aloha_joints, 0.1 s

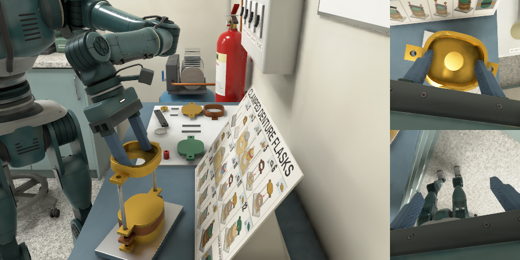R joints 119 47 -94 114 -65 98 -112, 378 -176 1225, 0 0 -100, 0 -100 0, 110. L joints 77 22 -80 88 -124 95 93, 556 104 1042, 34 18 -92, 50 -86 2, 70. Torso joints 501. Base. Camera 1038 -150 1347, -69 58 -43, 65 76 0
[1.350, 0.388, -1.398, 1.537, -2.172, 1.658, 1.621, 0.63, 2.082, 0.822, -1.647, 1.983, -1.130, 1.704, -1.963, 1.00, 0.501, 0.000, 0.000, 0.000]

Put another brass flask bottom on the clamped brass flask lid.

[1.345, 0.391, -1.401, 1.547, -2.181, 1.655, 1.629, 0.74, 2.083, 0.823, -1.646, 1.986, -1.130, 1.704, -1.962, 1.00, 0.501, 0.000, 0.000, 0.000]
